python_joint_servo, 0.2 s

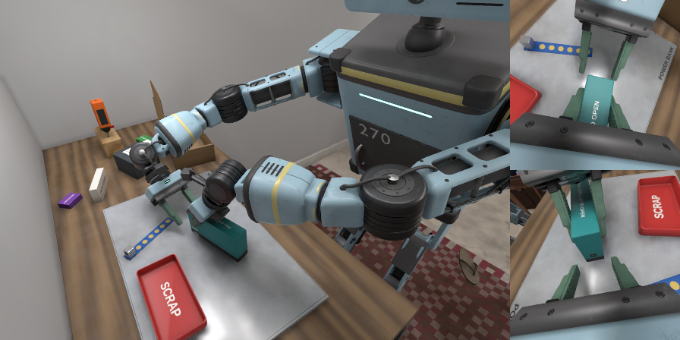R joints 95 39 -84 44 -48 88 -109, 574 -285 46, -21 73 -65, 96 29 1, 58. L joints 102 -13 -92 51 -94 50 -11, 557 -227 70, 16 -53 -83, -96 -28 0, 39. Torso joints 425. Base. Camera 736 298 591, -46 -68 -57, -81 58 -3
right.servo_j([1.655, 0.673, -1.464, 0.769, -0.833, 1.535, -1.907])
right.gripper.move(0.058)
left.servo_j([1.779, -0.232, -1.604, 0.884, -1.647, 0.869, -0.196])
left.gripper.move(0.039)
torso.move(0.425)
base.move(0.000, 0.000, 0.000)

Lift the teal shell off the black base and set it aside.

right.servo_j([1.642, 0.674, -1.463, 0.797, -0.835, 1.508, -1.896])
left.servo_j([1.782, -0.196, -1.605, 0.947, -1.665, 0.844, -0.164])
left.gripper.move(0.026)
